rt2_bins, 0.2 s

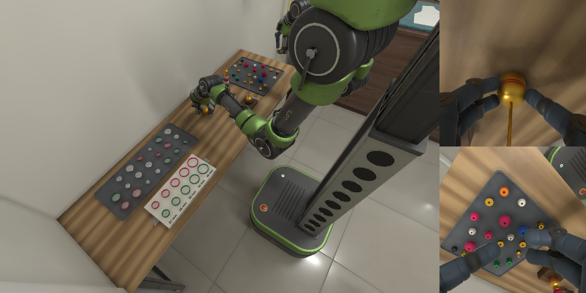R 409 -362 981, 12 12 -98, -73 69 0, 24, tips 0 -21 129, 12 20 131, -12 20 131. L 576 58 847, 10 -26 -96, 93 37 0, 27, tips 0 22 145, 12 -22 146, -12 -22 146. Base. Camera 29 603 1629, 38 -42 -82, -82 -57 -8

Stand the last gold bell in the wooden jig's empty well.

0 128 128 128 128 128 128 206 128 128 128 128 128 128 128 128 128 128 128 128 128 128 128 235 128 127 128 128 129 128 128 129 128 128 128 128
